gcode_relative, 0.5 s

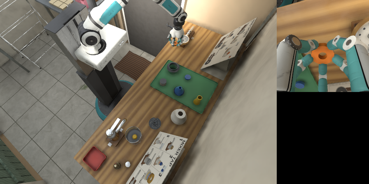R 425 478 119, 0 -1 -100, 94 33 0, 39, tips 0 -27 146, 25 -8 146, 16 22 146, -16 23 146, -26 -9 145. Base. Camera 721 -396 1066, -30 33 -90, 84 54 -8

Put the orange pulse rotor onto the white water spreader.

G91 G1 X21.2 Y106.9 Z1.3 A0.0 B0.0 C0.0 S24.0
